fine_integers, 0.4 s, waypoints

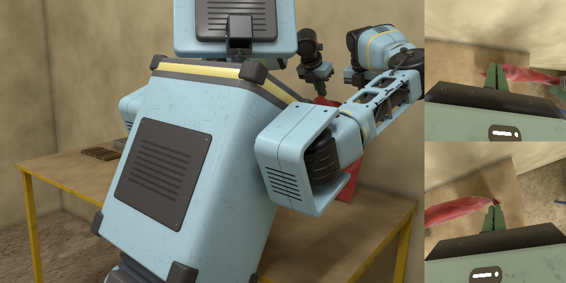R 619 -85 1158, 31 -1 -95, -1 -100 1, 1. L 635 83 1174, 57 0 -82, 0 -100 1, 2. Base. Camera -606 -666 1366, 67 70 -26, 73 -69 1
61862,-8484,115791,30962,-72,4963,146,63517,8346,117401,29936,76,9353,210,0,0,0

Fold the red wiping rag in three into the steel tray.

61839,-8472,115770,31023,-208,4858,0,63553,8304,117450,29937,88,9352,54,-3,-24,0
